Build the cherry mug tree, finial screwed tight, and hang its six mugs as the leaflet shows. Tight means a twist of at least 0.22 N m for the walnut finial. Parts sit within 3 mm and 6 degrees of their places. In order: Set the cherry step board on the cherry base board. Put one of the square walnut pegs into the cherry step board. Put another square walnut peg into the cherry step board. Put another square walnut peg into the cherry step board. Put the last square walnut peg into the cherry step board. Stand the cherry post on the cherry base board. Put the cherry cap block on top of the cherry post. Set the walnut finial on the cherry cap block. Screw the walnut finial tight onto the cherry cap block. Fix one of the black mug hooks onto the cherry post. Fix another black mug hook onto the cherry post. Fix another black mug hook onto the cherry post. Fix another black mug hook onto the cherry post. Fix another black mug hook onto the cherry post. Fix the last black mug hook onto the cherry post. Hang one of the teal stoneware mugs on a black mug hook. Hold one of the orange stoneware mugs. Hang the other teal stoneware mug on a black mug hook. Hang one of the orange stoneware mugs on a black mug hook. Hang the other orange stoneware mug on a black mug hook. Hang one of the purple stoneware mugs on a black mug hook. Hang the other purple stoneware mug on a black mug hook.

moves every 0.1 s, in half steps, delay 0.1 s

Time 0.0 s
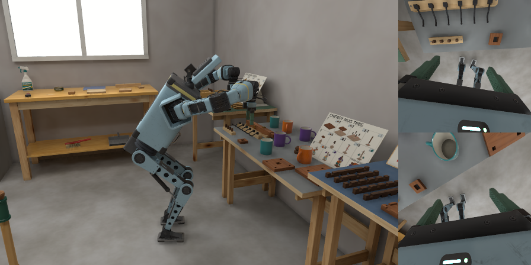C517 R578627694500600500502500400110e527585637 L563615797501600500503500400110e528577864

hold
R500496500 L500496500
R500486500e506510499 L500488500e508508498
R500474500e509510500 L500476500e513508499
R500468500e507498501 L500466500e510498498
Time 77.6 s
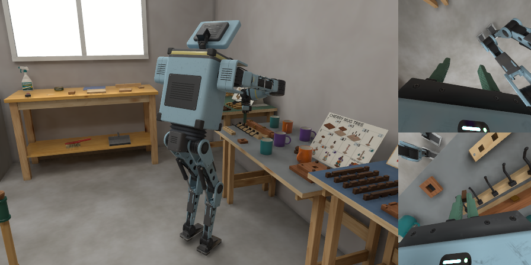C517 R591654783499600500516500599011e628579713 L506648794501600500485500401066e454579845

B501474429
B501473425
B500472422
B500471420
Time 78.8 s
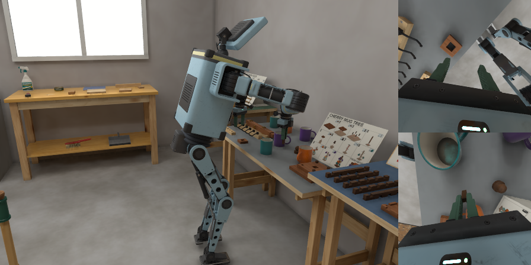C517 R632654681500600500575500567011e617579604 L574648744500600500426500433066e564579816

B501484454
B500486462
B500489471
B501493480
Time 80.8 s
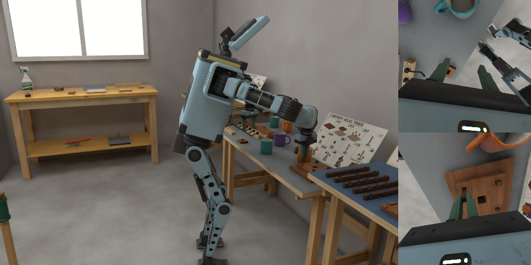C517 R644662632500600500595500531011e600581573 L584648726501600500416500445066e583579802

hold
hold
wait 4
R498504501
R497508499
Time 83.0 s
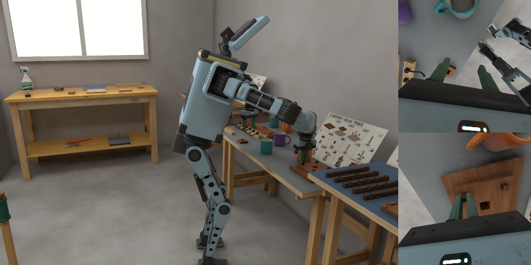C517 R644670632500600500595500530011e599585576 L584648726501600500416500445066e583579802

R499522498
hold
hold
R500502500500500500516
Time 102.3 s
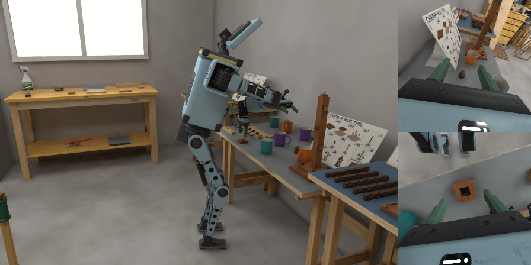C517 R579671758500600499476500597085e608593690 L657621738530531410405500469066e586599841

hold
hold
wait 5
R501500497
hold
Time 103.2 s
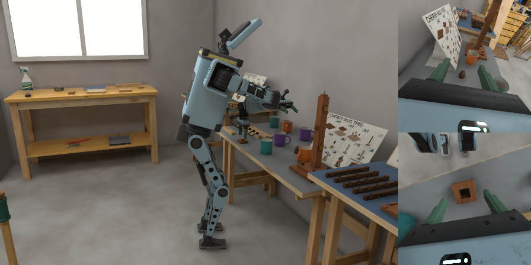C517 R579672758500600500476500597085e608593690 L657621738530531410405500469066e586599841

R500500500
hold
hold
R501518502
R504536503
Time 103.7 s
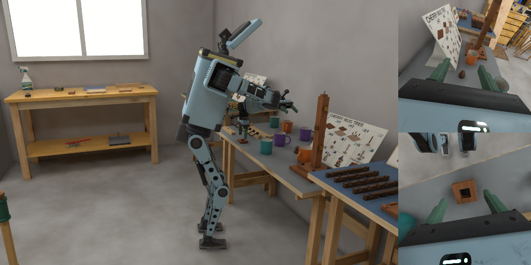C517 R579673758500600500476500597085e608593690 L657621738530531410405500469066e586599841

R504542503500502500500
R503538501
R500528500
R500516500
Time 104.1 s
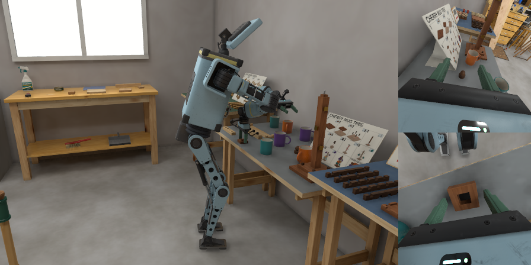C517 R579681758500600500477500597085e606598691 L657621738530531410405500469066e586599841

R500506500
R500502500
R500500500500500500460
R500500500500500500460
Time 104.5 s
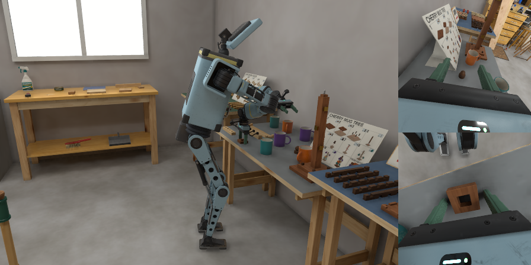C517 R579682758500600500476500597082e605598691 L657621738530531410405500469066e586599841

R500500500500500500460
R500500500500500500460
R500500500500500500490
R500500500500500500490
R500500500500500500490
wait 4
R500484500
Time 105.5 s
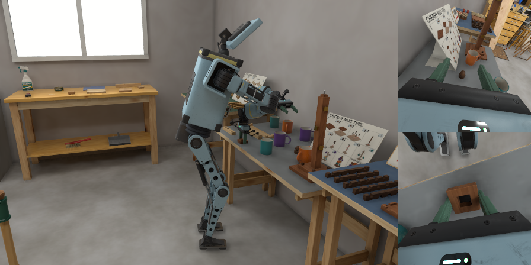C517 R579682758500600500476500597059e605598691 L657621738530531410405500469066e586599841

R504466494
R519446469
R534434442
R546426425
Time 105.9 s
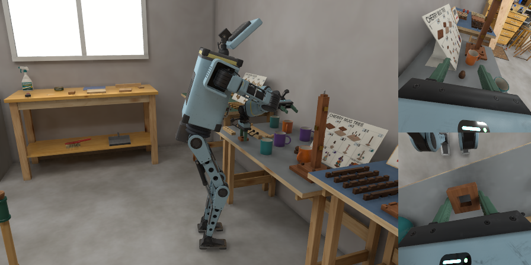C517 R582673754500600500476500597059e611591683 L657621738530531410405500469066e586599841

R549426417e533432410
R549426417
R549424417500500500500
R549424417500504500500
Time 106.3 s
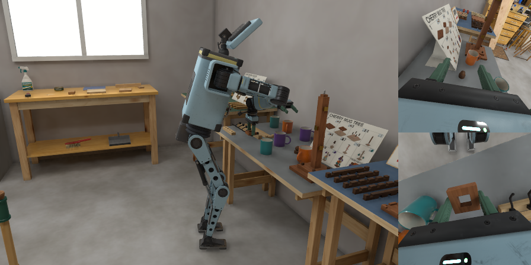C517 R593657736500600500476500597059e616576662 L657621738530531410405500469066e586599841

R549426417498510501500
R549426417498520501500
R551426416498530501500
R551426416500534500500
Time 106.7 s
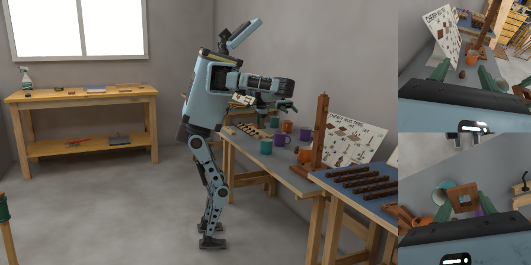C517 R604640717500600500488500599059e612564640 L657621738530531410405500469066e586599841

R549426417500536500500e458446411
R549426417498536501500
R549426417498536501500
R551426416498536501500
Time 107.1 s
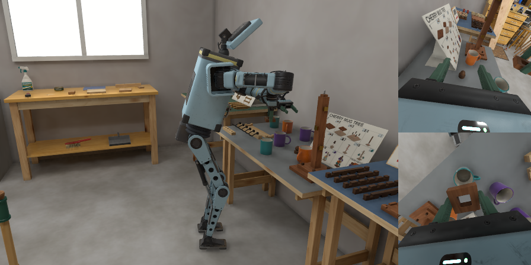C517 R615623698500600500515500599059e601553621 L657621738530531410405500469066e586599841

R551426416498536501500
R552426418499536498500
R552426418499536498500e455474461
R549426417498536501500e458472467
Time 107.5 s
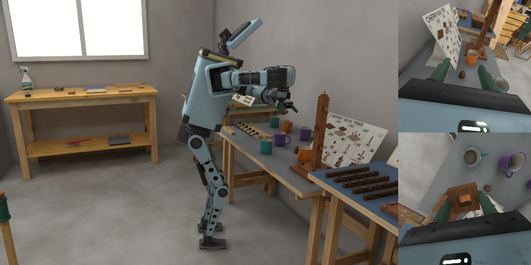C517 R626607680500600501542499591059e590548609 L657621738530531410405500469066e586599841

R549426417498536501500e467478478
R552426418500536500500e471482481
R551428416500536500500e479482488
R551426416497536499500
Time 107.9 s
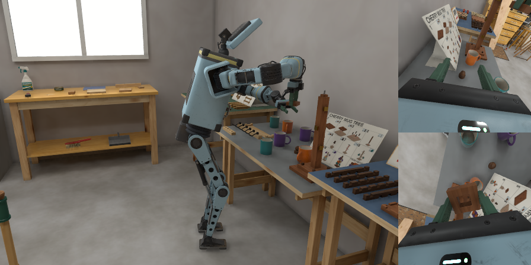C517 R637590661500600501565500576059e583543605 L657621738530531410405500469066e586599841

R551426416497536499500
R552426418498536501500
R552426418498536501500
R552426418497536499500e511468519
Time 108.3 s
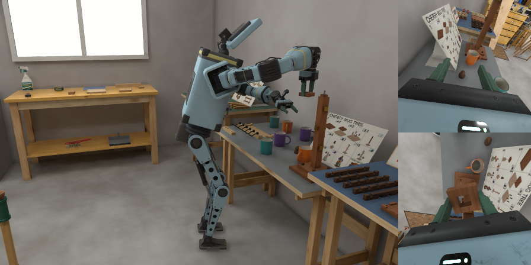C517 R648573643499600501584500555059e584539606 L657621738530531410405500469066e586599841

R548430420499534498500e516464524
R541448432497528499500
R533474449497522499500
R520508473497512499500
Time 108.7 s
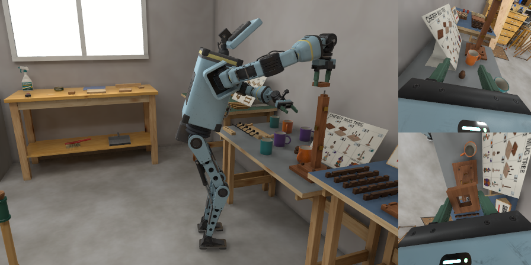C517 R657560627500600501594500534059e587533611 L657621738530531410405500469066e586599841

R509532491497504499500
R503526496
R500508500500500500500
hold
